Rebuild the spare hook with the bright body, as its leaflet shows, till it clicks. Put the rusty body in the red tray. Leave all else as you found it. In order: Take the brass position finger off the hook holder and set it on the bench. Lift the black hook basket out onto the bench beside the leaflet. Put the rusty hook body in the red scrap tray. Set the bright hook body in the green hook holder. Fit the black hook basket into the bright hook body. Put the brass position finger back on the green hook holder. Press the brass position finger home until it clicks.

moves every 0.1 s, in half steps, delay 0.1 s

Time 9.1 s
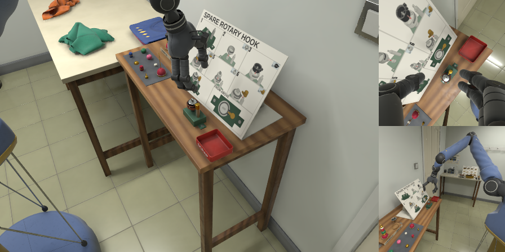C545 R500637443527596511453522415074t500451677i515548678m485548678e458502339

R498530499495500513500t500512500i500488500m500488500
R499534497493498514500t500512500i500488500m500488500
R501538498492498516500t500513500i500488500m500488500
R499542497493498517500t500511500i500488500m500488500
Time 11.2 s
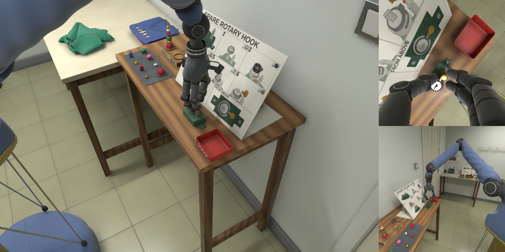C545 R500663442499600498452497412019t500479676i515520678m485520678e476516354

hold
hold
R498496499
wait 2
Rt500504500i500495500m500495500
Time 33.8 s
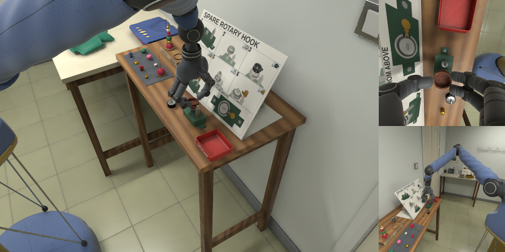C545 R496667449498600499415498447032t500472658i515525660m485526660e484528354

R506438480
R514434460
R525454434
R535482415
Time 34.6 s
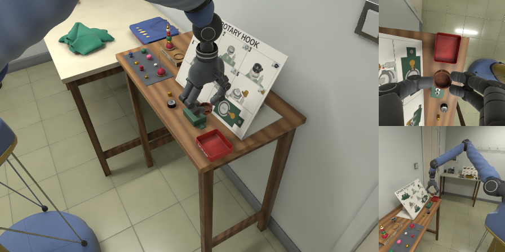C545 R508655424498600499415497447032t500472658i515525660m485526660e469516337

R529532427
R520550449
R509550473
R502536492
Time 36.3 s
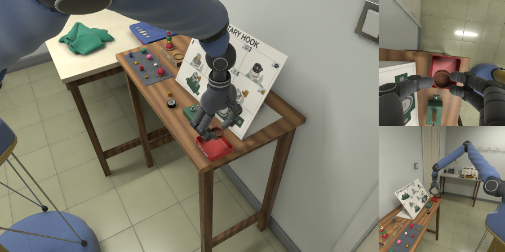C545 R514667410498600499415498447032t500472658i515525660m485526660e469519332

R486538497
R492542498
R496534500
R496520500
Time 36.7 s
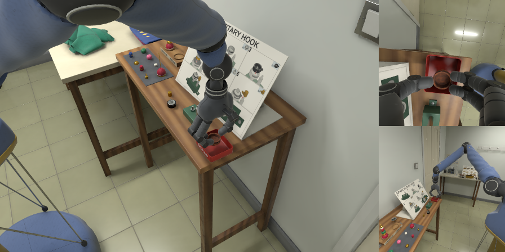C545 R512675410498600499415497447032t500472658i515525660m485526660e472523332

R496506498
hold
hold
hold
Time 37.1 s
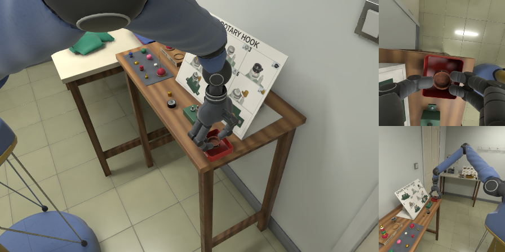C545 R512678410498600499415498447032t500472658i515525660m485526660e473524333

R498498499t500502499i500498500m500498500
Rt500499500i500501500m500501500
Rt500498500i500502500m500502500
Rt500497500i500503500m500503500
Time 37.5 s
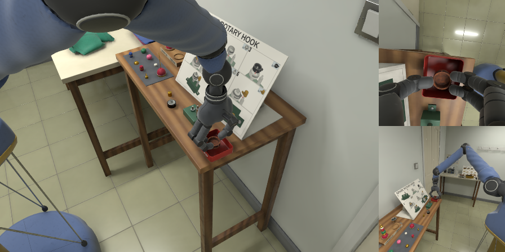C545 R512678410498600499415498447032t500471658i515526660m485526660e473525333

Rt500495500i500506500m500505500
hold
hold
hold
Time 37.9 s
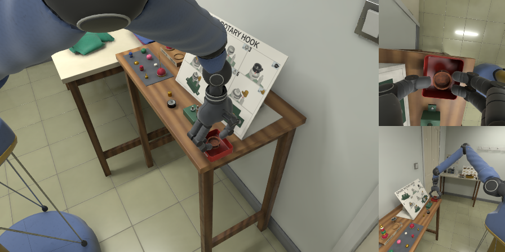C545 R512678410498600499415498447042t500467658i515531660m485531660e473525333

R498488499
R498472499
R494446503
R490420511
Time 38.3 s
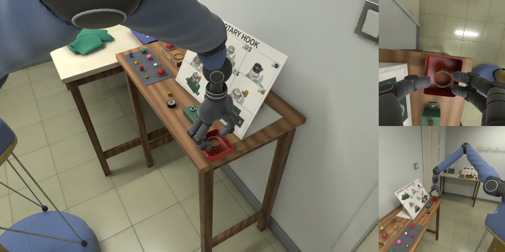C545 R512675410498600499415498447043t500466658i515532660m485532660e472523332

R486412527
R479420550
R477442558
R480464548
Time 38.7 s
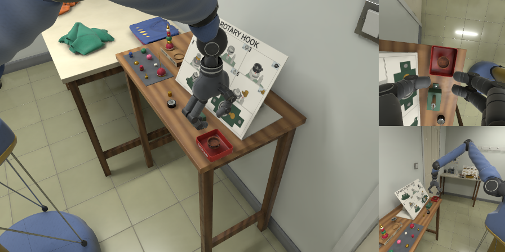C545 R509658417499600499415498447044t500466658i515532660m485532660e467516332

R486482531
hold
hold
R496496498
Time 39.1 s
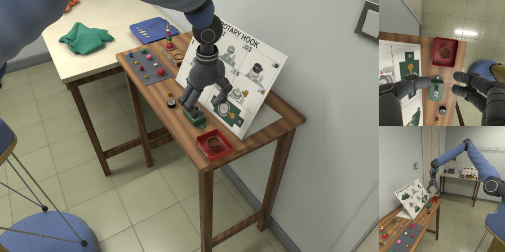C545 R507655423498600498415498447044t500466658i515532660m485532660e468515335

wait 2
Rt500500501m500501500
Rt500494508i500507507m500507507
Rt500476518i500525517m500525517
Rt500456518i500545518m500545518
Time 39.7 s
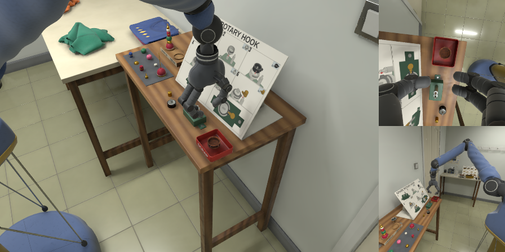C545 R507655423498600499415498447047t500464661i515534662m485534662e468515335

Rt500457510i500548509m500548509
Rt500467500i500531501m500531501
Ri500514498m500514498
hold
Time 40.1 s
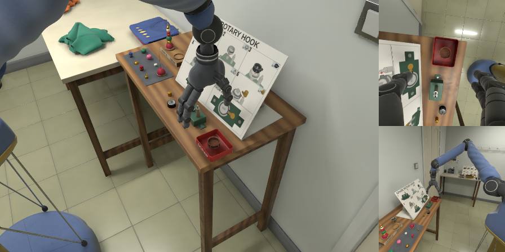C545 R507655423498600499415498447149t500415678i515587679m485587679e468515335

hold
R493494510500498500500t500505500i500496500m500495500
R486492527498496499500t500513500i500488500m500488500
R479492550496492495500t500512500i500488500m500488500
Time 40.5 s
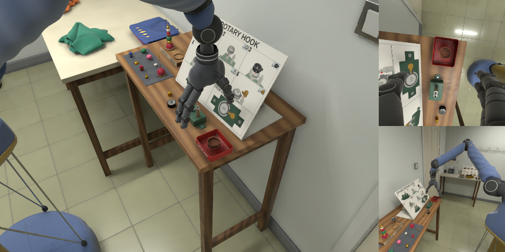C545 R507655423498600499415498447153t500410677i515589678m485589678e468515335

R473490569494490495500t500510500i500489500m500489500
R467488584494486495500t500506500i500489500m500489500
R465488590496486495500t500506500i500489500m500489500
R464488587496486495500t500505500i500489500m500489500e535514577
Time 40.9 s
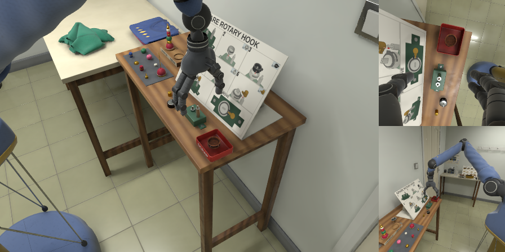C545 R501653437502600495420498441126t500424677i515573678m485573678e473516347

R466486584496486495500t500507500i500489500m500489500e530512577
R466486582497486494500t500507500i500489500m500489500
R466486582497486494500t500508500i500489500m500489500
R466486584496486495500t500508500i500489500m500488500
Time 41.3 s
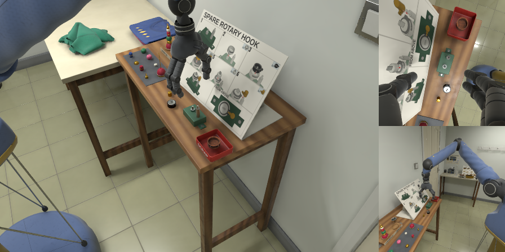C545 R495651455506599491426499433105t500432677i515559678m485559678e478516365

R466486586496486495500t500509500i500488500m500488500
R465486588496486495500t500509500i500488500m500488500e500488604
R464486592497486494500t500509500i500495500m500495500e494488607
R465486592495484493500t500509500i500495500m500495500e482480612
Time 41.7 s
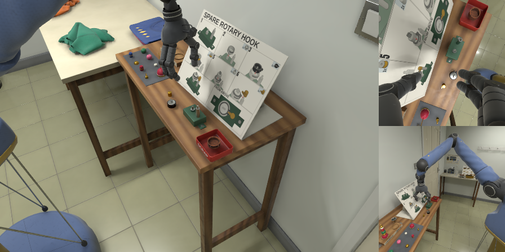C545 R487649473511599488433499425080t500443677i515545678m485545678e477510388

R464488594495482493500t500511500i500496500e480490611
R468490596495482493500t500506500i500499500m500499500e491510604
R475494595495482493500t500505499i500494499m500493499e485510607
R482498599495482493500i500499500m500499500e491522604
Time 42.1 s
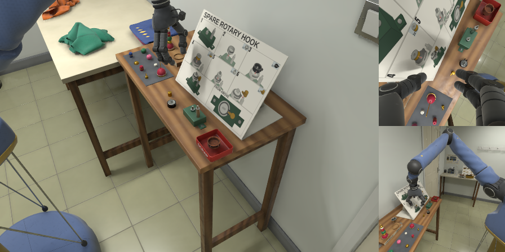C545 R480647493519597485443498418064t500454677i515541678m485541678e472507412

R488500597497482496500t500505499i500496499m500497499e494528594
R498508596499484497500t500513498i500492499m500493499e489526587
R510514593502484496500t500502500i500501500m500501500e499542580
R520522592502484496500t500498501e505550573
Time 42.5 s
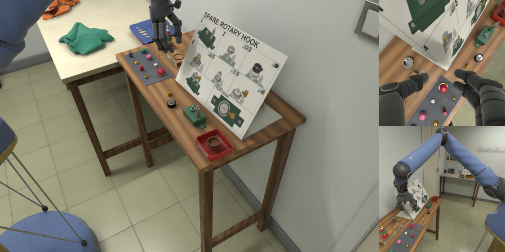C545 R478648514524596484454497411053t500461676i515536677m485536677e468510433

R532526586501482498500m500505501e496544572
R539532581502482496500e491538570
R548540568502480496500e511558553
R557544550502478496500e525566534
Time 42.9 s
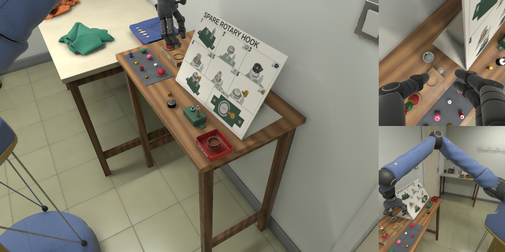C545 R484654534527595486465496406057t500459677i515539678m485539678e466519449

R563550526502478496500e527556514
R557544507504480497500
R539530498503486499500
R524514497503490499500
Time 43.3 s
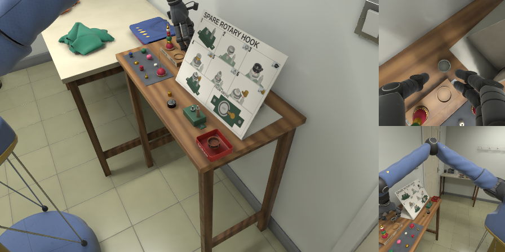C545 R496665542529595490479497402058t500459677i515539678m485539678e470529453

R510504498
R502500496
hold
hold
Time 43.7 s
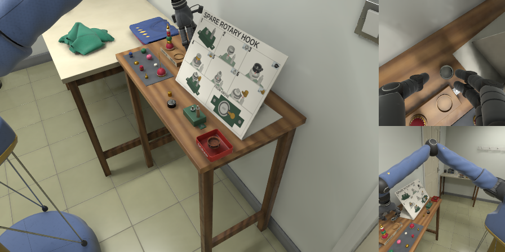C545 R500667542530595493484497401058t500459677i515539678m485539678e471530453

hold
hold
R496494498
hold
hold
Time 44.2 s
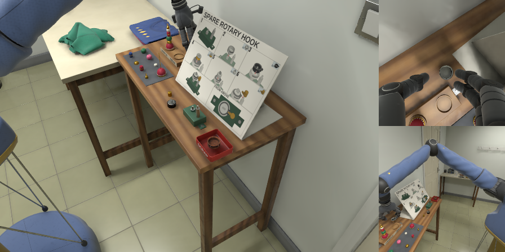C545 R500667541530595493484498401058t500459677i515539678m485539678e472530452

hold
R505510491
R511524483
R514534482
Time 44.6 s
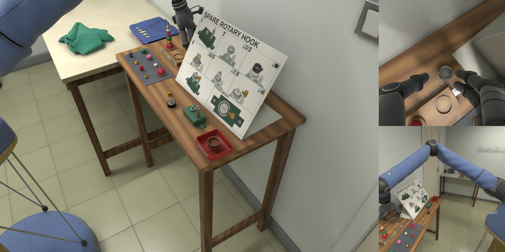C545 R501669540530595493484498401058t500459677i515539678m485539678e472531452

R512536486
R505534491
R499528497
R496516498
